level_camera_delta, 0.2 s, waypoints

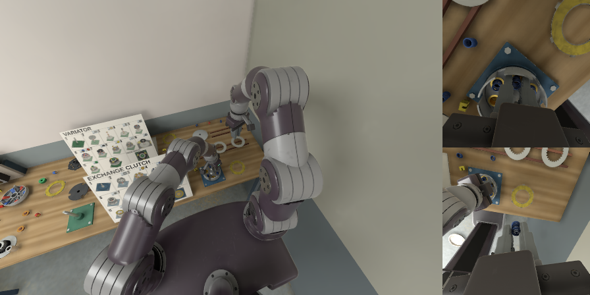R 68 575 476, -1 100 0, 76 1 65, 14. L -38 852 449, 10 99 12, 76 0 -65, 14. Base. Camera 1755, 0 82 57, 100 0 0

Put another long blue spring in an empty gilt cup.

R500500500500500500492 L501504501500500500492 B500500500
